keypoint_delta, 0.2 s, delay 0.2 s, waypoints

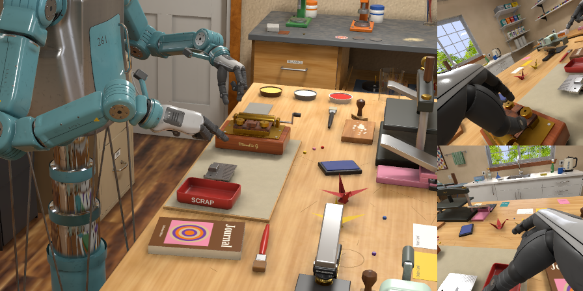R -29 572 1521, 33 65 68, 92 -5 -39, 72, tips 15 -12 123, 16 106 124, 6 44 75. L 52 616 1936, 6 85 -52, -69 41 60, 21, tips 16 -22 124, 16 -71 126, 6 -43 74. Base. Camera 755, 1 36 93, 100 -2 0

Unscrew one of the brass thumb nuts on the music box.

R500501500504499498495499501t500500500i500500500m500499501 L511496476495511534473519524t500500500i500500500m500500500 B500500500
